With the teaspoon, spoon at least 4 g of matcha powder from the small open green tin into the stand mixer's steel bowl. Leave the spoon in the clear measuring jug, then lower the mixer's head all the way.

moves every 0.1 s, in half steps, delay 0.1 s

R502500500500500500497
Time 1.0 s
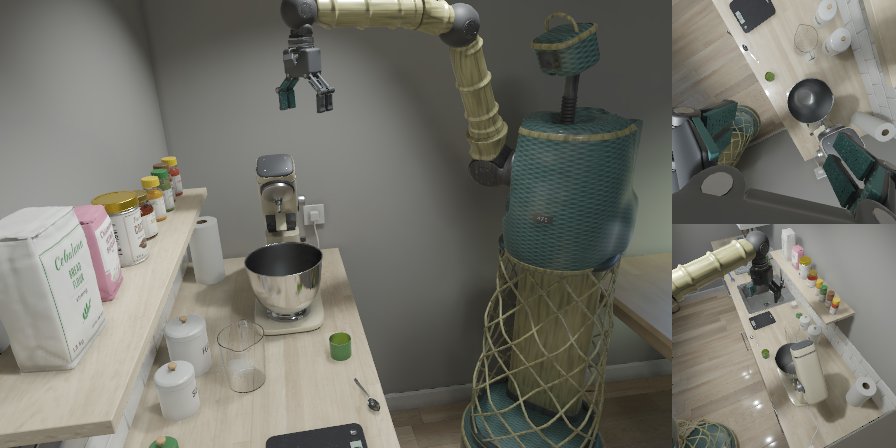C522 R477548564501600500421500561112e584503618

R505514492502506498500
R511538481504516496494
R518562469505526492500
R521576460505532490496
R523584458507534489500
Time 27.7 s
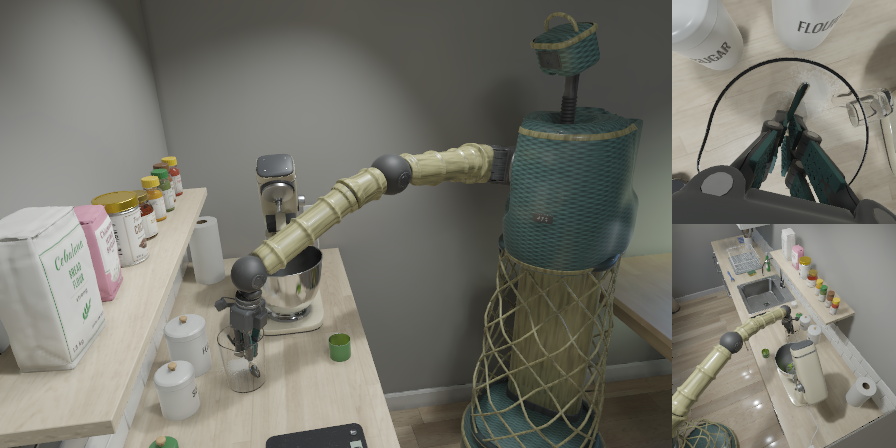C522 R431692514485599507546501589006e531597579

R500522500
R500510500
hold
R502498502
hold
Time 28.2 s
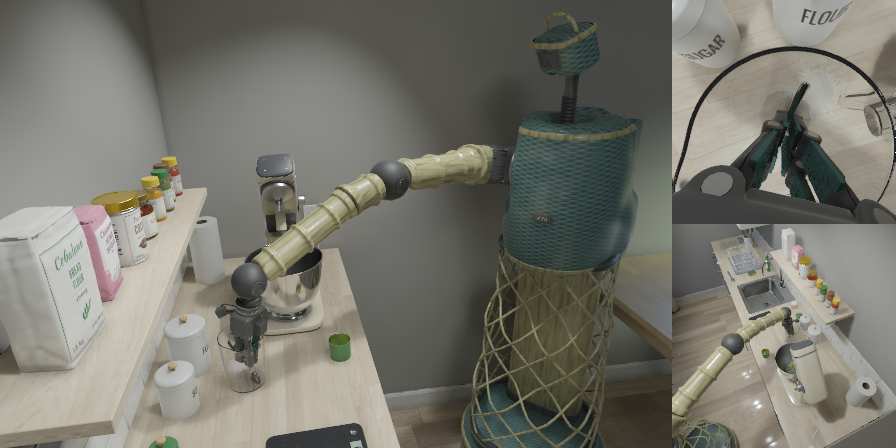C522 R431696514485599507546501589006e531600579

hold
R502498500500500498500
hold
R500498500500500500510
hold
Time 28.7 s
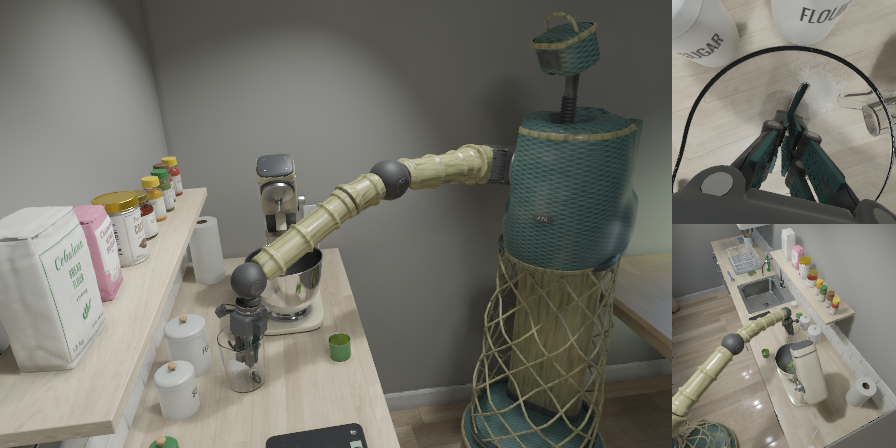C522 R431695514486599506546501589009e531600579

hold
hold
R502482500
R502452500
R502418500
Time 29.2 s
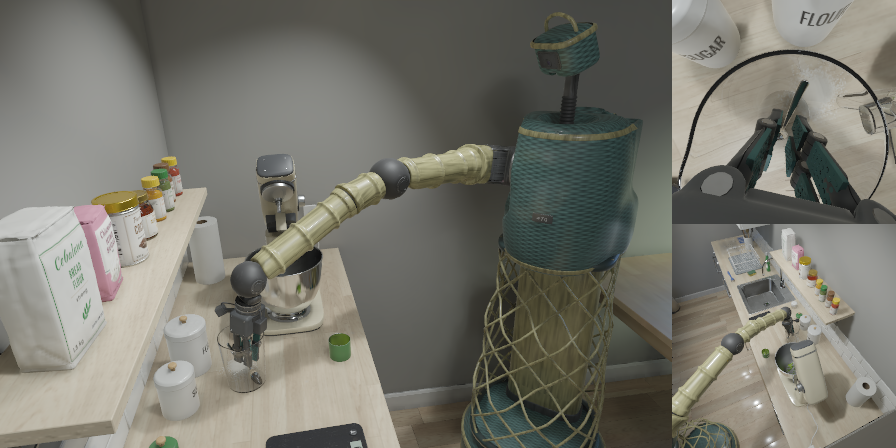C522 R431693514485599507546501589016e531599579

R502396500
R507388508
R516394521500500502500
R531412542502498506500
R547434561505496508500
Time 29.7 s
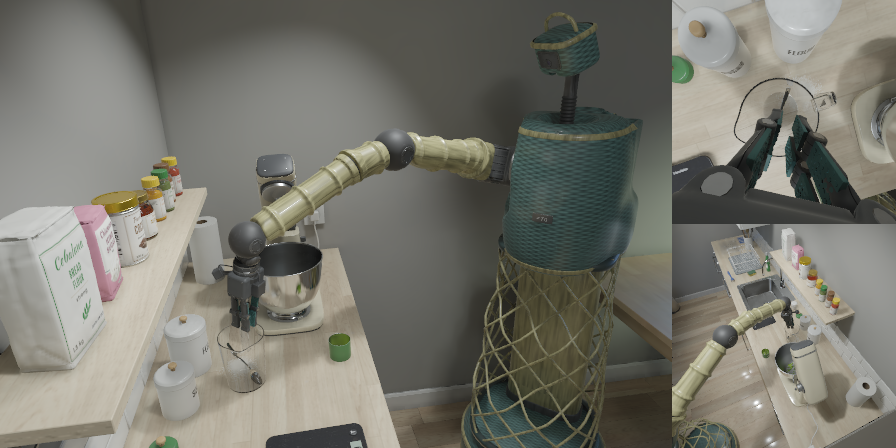C522 R432667517484598506545502589016e534579581

R556452574505496510500e556366528
R560460582505498512500e562374532
R561462588505498512500
R563464588507496510500
R565466588507496510500
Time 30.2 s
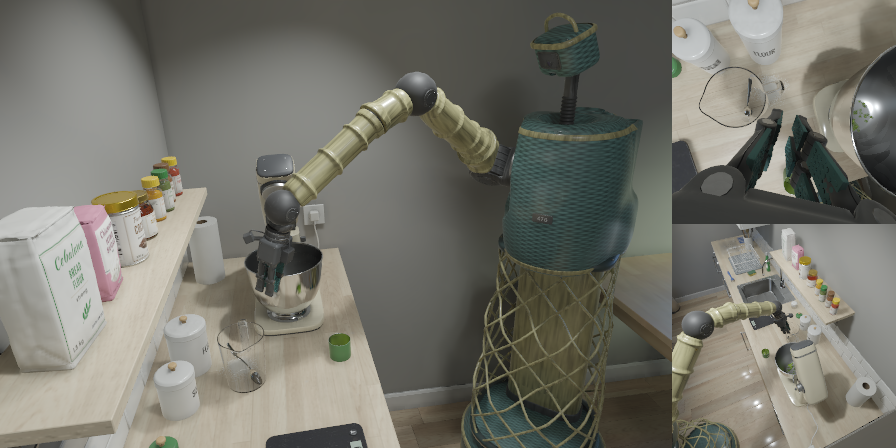C522 R447655538474596508542504591016e550544589

R565472588507498512500
R565476590507498512504
R565480592507496512500
R565482590507496510507
R565486590507498510500
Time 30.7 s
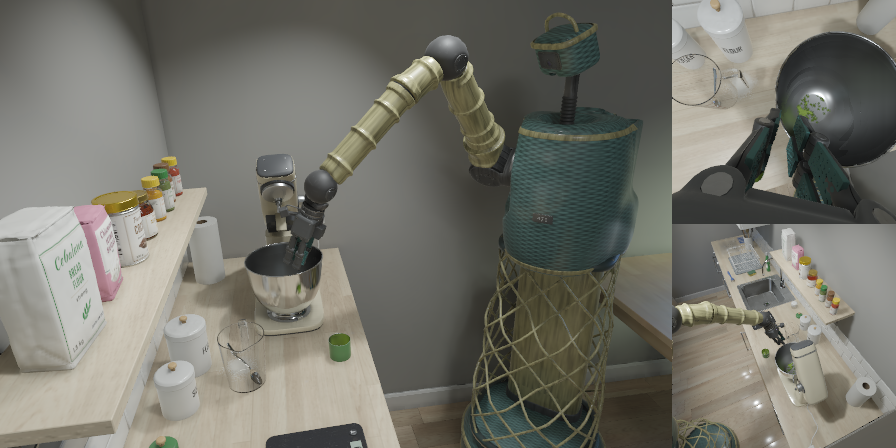C522 R466648564462592512538504592023e575519595

R563492592507498512504e573460507
R561500594507496512500
R553508598507496512500
R543516601509498513500
R533522602509498513500
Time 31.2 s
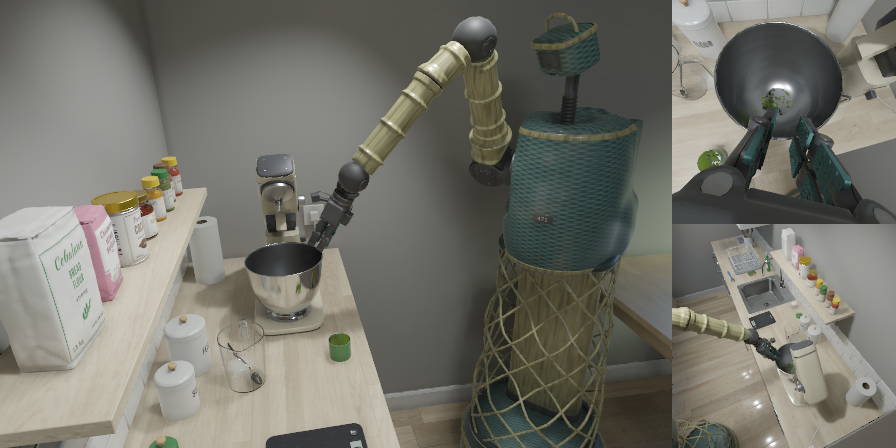C522 R481648591451586515535503594027e593512595

R525528602509498513500
R516532605507496514500
R510536606507496514500
R502538604507498512500
R487536597507498512500
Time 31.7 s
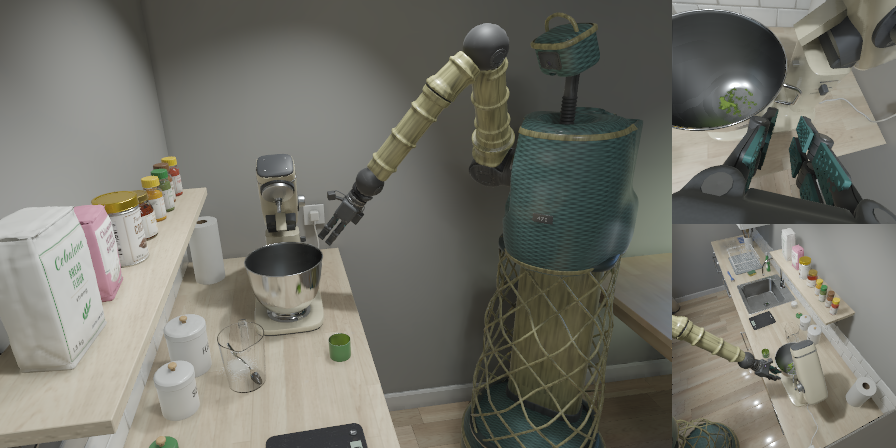C522 R485657619441578518531501595027e593519586

R474532584507498510500
R466524563e446540480
R469516540502500504500e459528491
R483506517e478516496
R496500504
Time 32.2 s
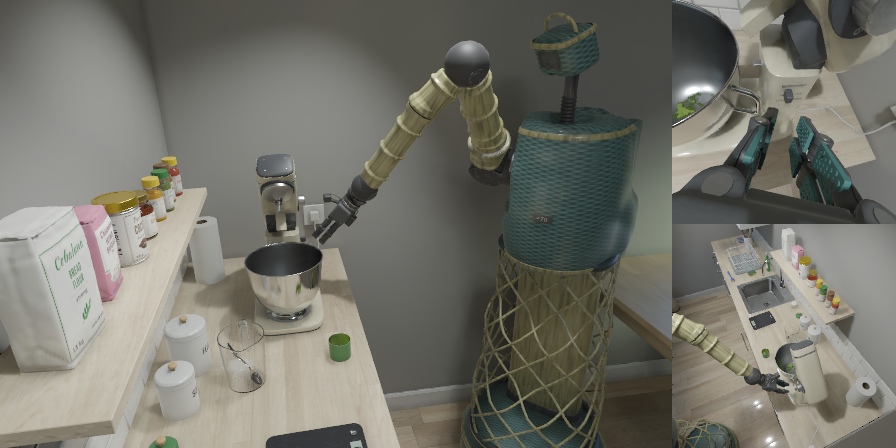C522 R478662633437575520530500595027e582526582

hold
hold
R482514503
R465526509
R459528511
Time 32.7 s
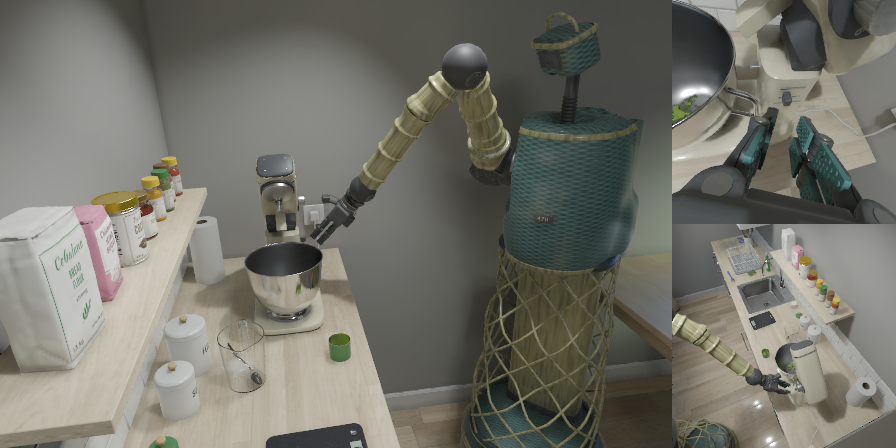C522 R476664634436574520530500595027e580528582

R465520511
R481508515
R495500520
R500498524
R498498528
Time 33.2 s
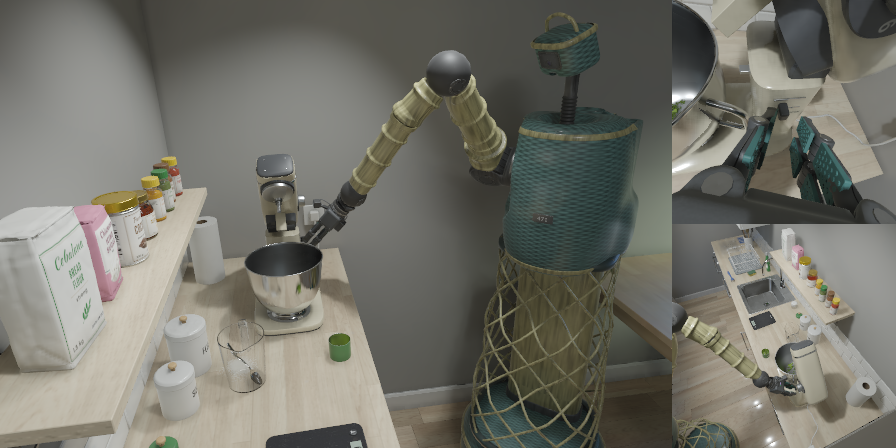C522 R470668638436575519529500596028e570531585

R498498526
R499498520
hold
R500498506
hold
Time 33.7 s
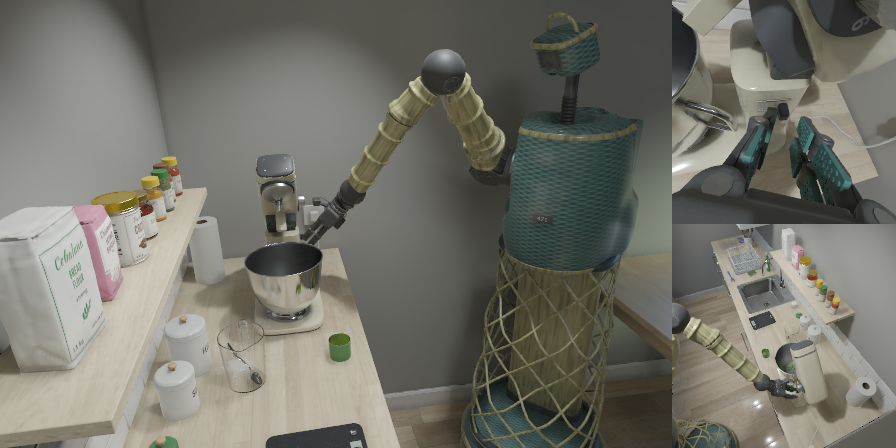C522 R469668642436575519529500596028e568531587

hold
R516494497
R533486488502502500500
R558468474504500500500
R571452461506498500510
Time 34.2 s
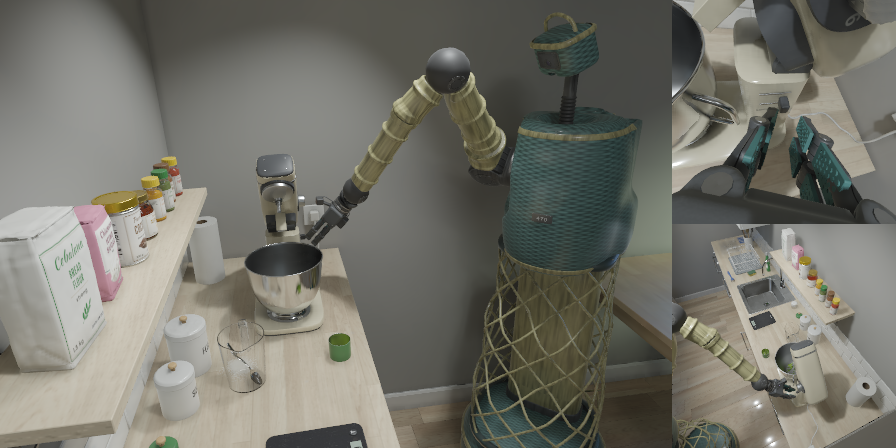C522 R473666640437575520529499596027e571530585

R558436448510496495500
R534432443514496493500
R511456463512498493500
R503486486e524496496
Re506504494
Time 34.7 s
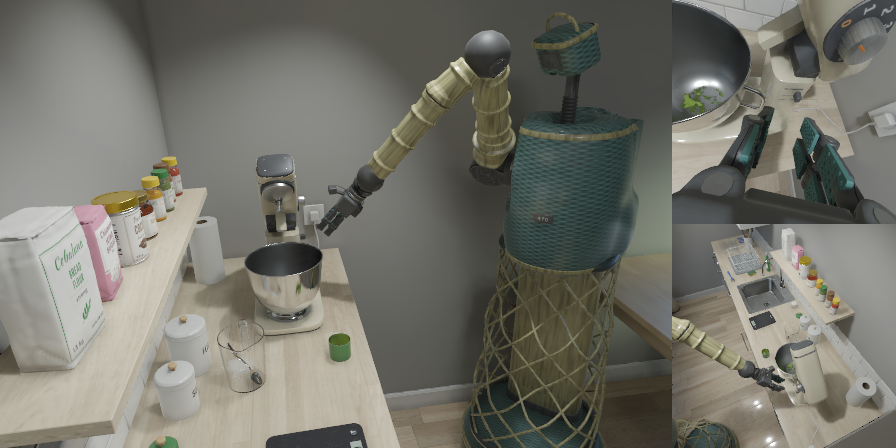C522 R484652629439575525527490596037e594521582

hold
R502492496500498500508e508500497
R508466473508496495500
R512436447516494493516
R513416437517494491500e548426581
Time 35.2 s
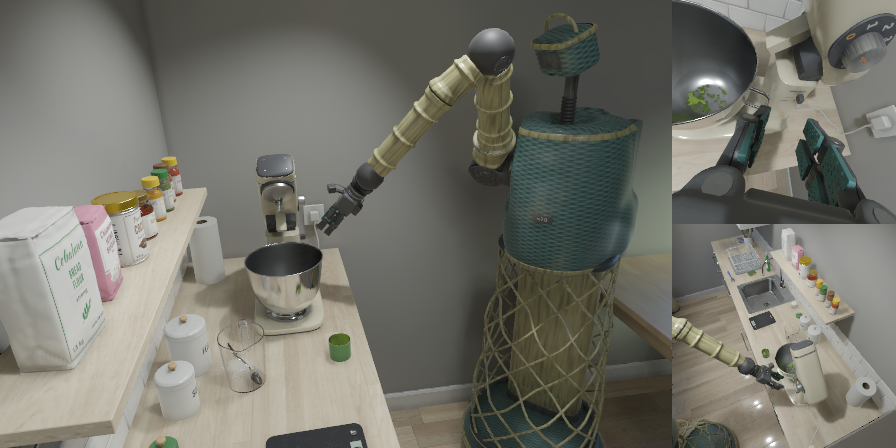C522 R485646623440575528524484596053e601516586

R513412437519492489511e535428592
R504412440519492489500e521438591
R496414444519492489513e510452581
R488412449519492487500
R481408453519492487514
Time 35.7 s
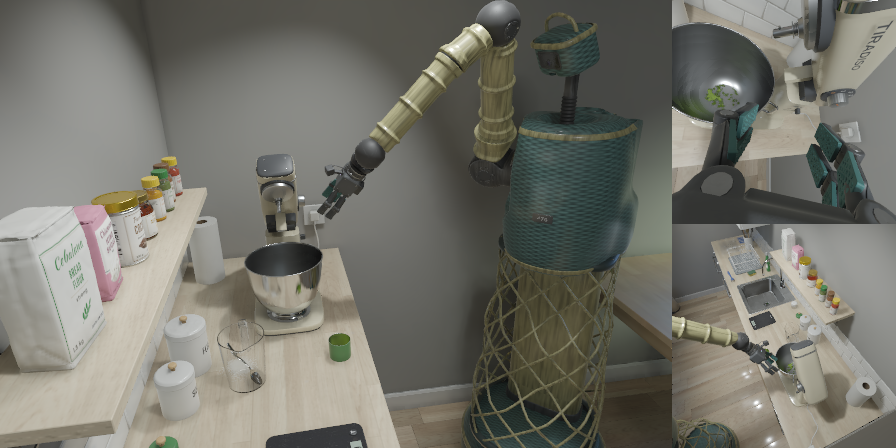C522 R486625609445575536515466593076e607503604

R469408462519492487500
R460410471519492485511e465488547
R450414480519492485500e455492543
R445414484519492487508e452498532
R441414488519492487500
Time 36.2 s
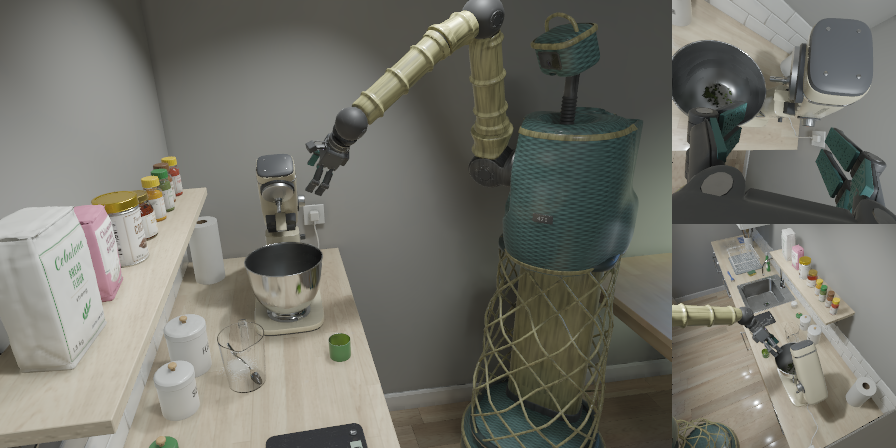C522 R474599601453575547501448585104e598498620

R437418493517492487508
R434430501515492487500
R432448509515494489500
R445484520510496493500
R464514523504498498500
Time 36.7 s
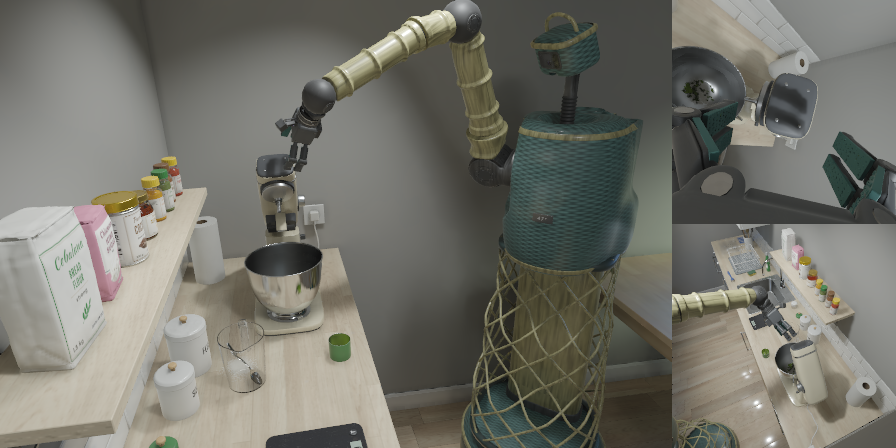C522 R458583601459574554490438578112e584501623

R483518515502498500500
R496506506
hold
hold
hold
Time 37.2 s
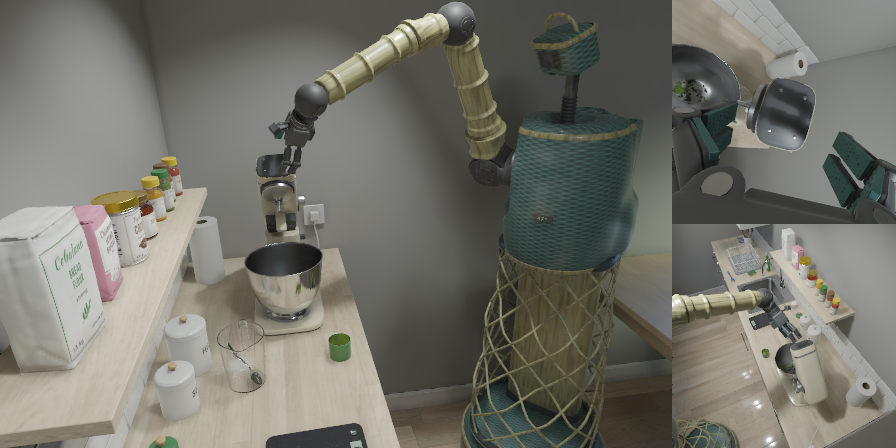C522 R456585604458573554489437577112e582502623

R500500500
hold
R502498500
hold
hold
R500500500
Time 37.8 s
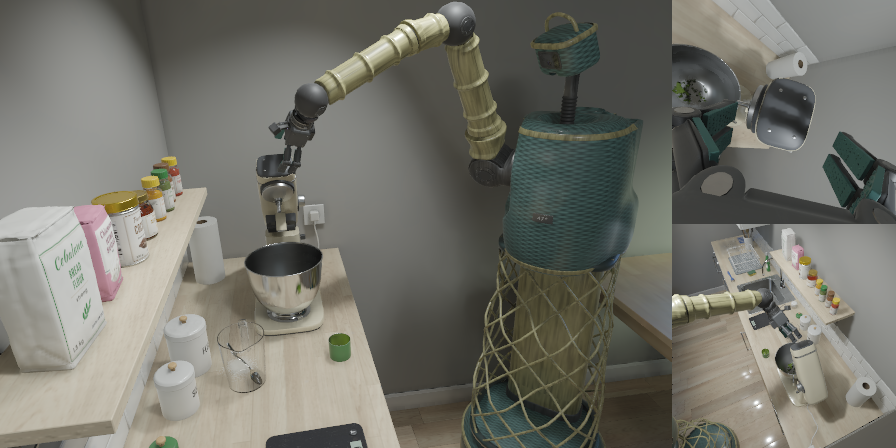C522 R456585604458573554489437577112e582502623

hold
R496506506e492502507
R489520517e485504509
R482532525e480506507
R478538528e478508504
R482534523e480508503
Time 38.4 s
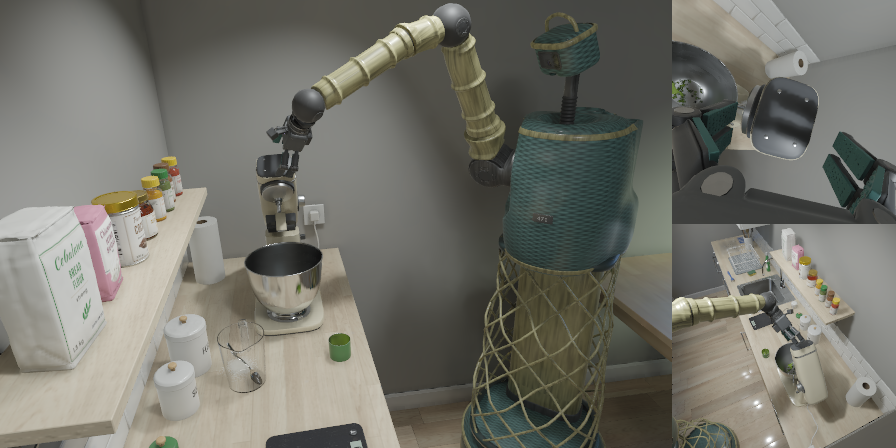C522 R452591608458573554489437577112e578503624

R487526519
R493516513
hold
hold
R502498498500500500460
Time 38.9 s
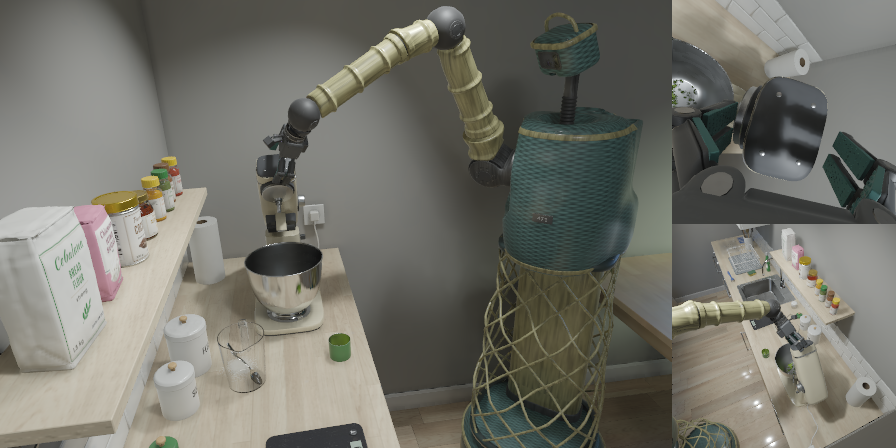C522 R450595611458573554489437577112e576504624

R502498500500500500460
R500498500500500500460
R500500500500500500460
R500502498500500500490
R501508486506500502490
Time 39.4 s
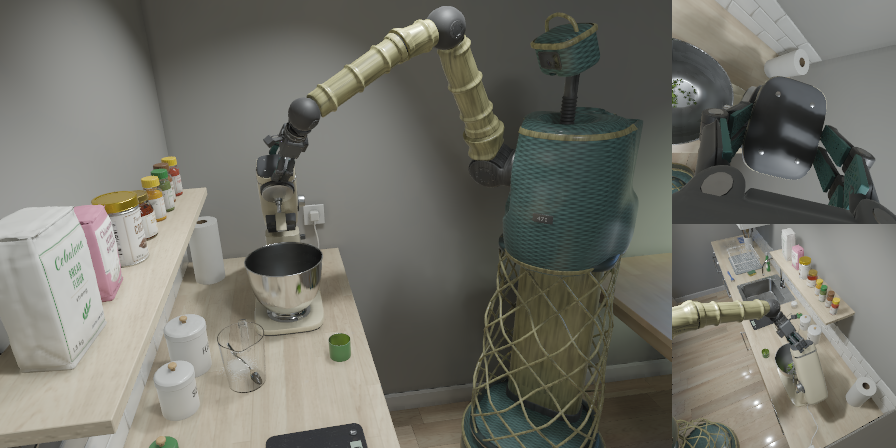C522 R450595611458573554489437577086e576504625

R504518472512500503490
R507528453520500503500
R508538441526500504500
R509550433532500506500
R509556433534500506500e496570386
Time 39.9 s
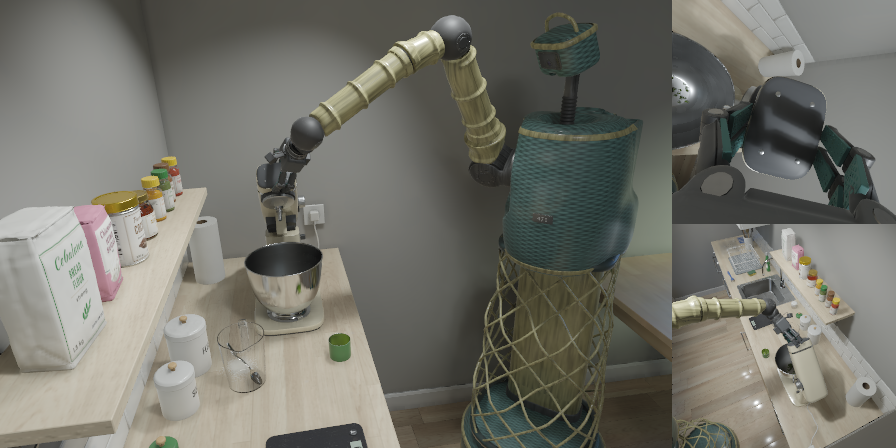C522 R452601601456561566491424565086e576510609

R509562435534500506500
R508566441534500506500
R508572445534500506500
R508576451534500506500
R507578457534500506500e490604419
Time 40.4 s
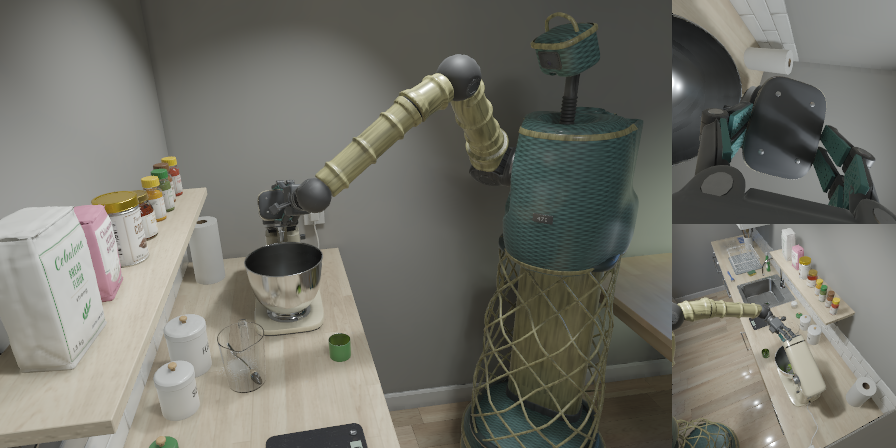C522 R454621582454530584495405531086e575540573

R506576466532500506500e487604431
R504568474529500506500e490594445
R505560482525498506500e491582457
R503546490518498505500e494564468
R502534494512498503500
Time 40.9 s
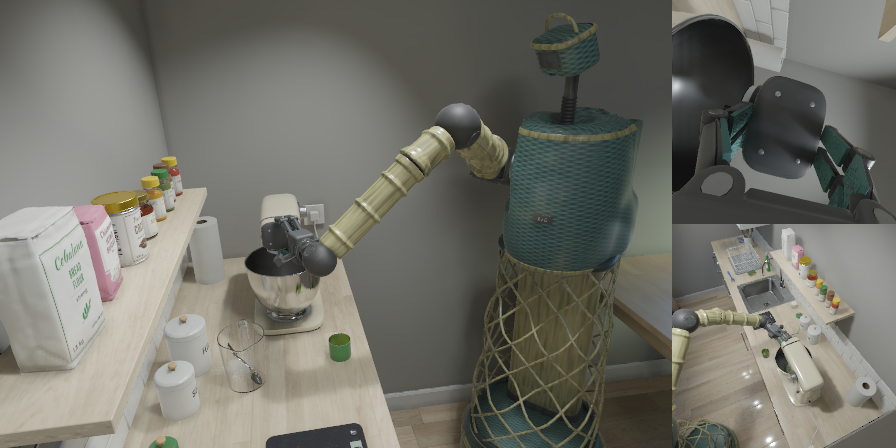C522 R455640574454504589499400503086e572565558

R502522498508500503500
R502512500506500504500
R502506502
hold
hold
R500502502500500502512
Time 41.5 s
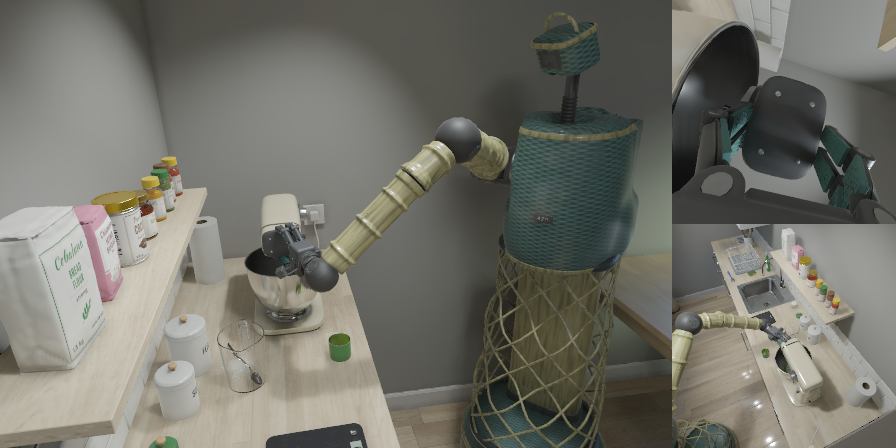C522 R455642573453499588499400499086e572570556

R502496500498500502500
R509494487
R518492469
R530490448
R537486431e519500491
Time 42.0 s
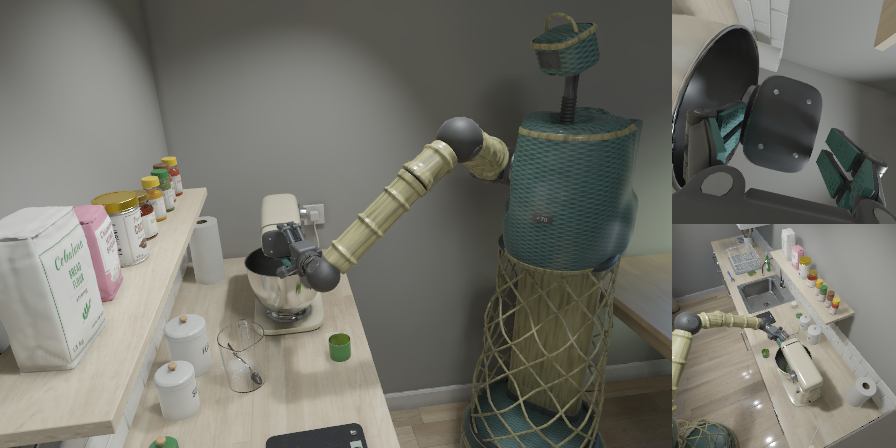C522 R457642570453500588500400500098e574569555

R542478421e506486504
R542472421e506486504
R537472433e514496495
R530480446
R516488469
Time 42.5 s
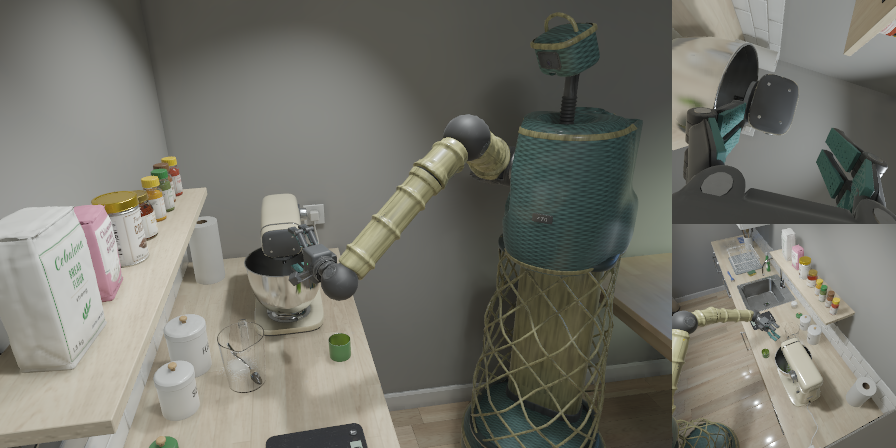C522 R468636549453500588500400500098e579568554

R505496490
hold
hold
hold
hold
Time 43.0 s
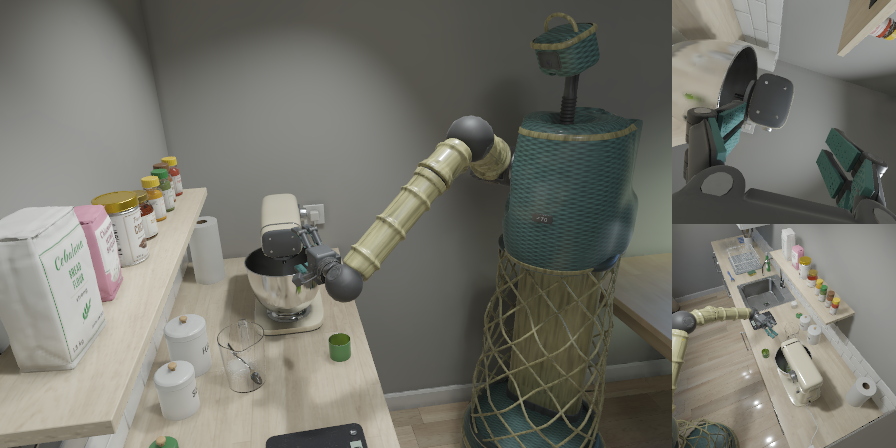C522 R469635547453500588500400500098e579568553

hold
hold
hold
hold
hold
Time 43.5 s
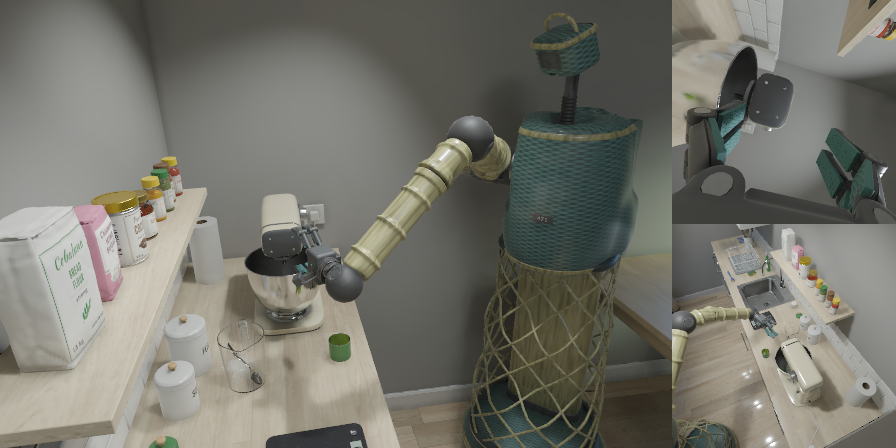C522 R469635547453500588500400500098e579568553

hold
hold
hold
hold
hold
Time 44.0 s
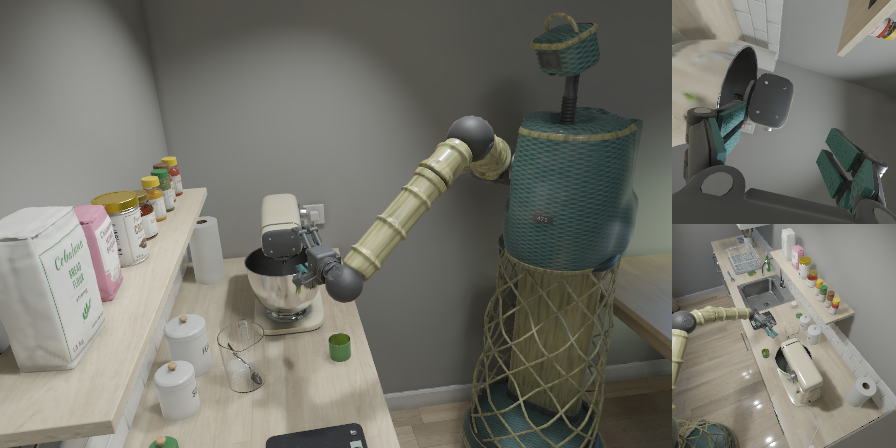C522 R469635547453500588500400500098e579568553

done
